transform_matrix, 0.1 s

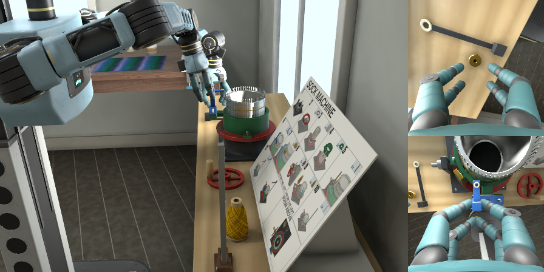R 439 146 921, 24 -6 -97, -5 -100 5, 7, tips 19 -11 129, 19 12 131, -19 5 130, -19 -4 130. L 469 395 810, 0 0 -100, -96 -27 0, 40, tips 19 28 131, 19 -28 131, -19 -28 131, -19 28 131. Base. Camera 446 -1002 1321, -2 91 -42, 100 0 -4
right matrix: 0.969 -0.048 0.241 0.439 -0.034 -0.998 -0.060 0.146 0.243 0.050 -0.969 0.921; gripper: 0.007; thumb: 0.019 -0.011 0.129; index: 0.019 0.012 0.131; middle: -0.019 0.005 0.130; ring: -0.019 -0.004 0.130
left matrix: 0.274 -0.962 -0.003 0.469 -0.962 -0.274 -0.003 0.395 0.002 0.003 -1.000 0.810; gripper: 0.040; thumb: 0.019 0.028 0.131; index: 0.019 -0.028 0.131; middle: -0.019 -0.028 0.131; ring: -0.019 0.028 0.131
base: 0.000 0.000 0.000

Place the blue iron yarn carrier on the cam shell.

right matrix: 0.969 -0.048 0.241 0.439 -0.034 -0.998 -0.060 0.146 0.243 0.049 -0.969 0.921; gripper: 0.008; thumb: 0.019 -0.013 0.130; index: 0.019 0.014 0.131; middle: -0.019 0.007 0.130; ring: -0.019 -0.006 0.130
left matrix: 0.274 -0.962 -0.003 0.469 -0.962 -0.274 -0.002 0.395 0.002 0.003 -1.000 0.809
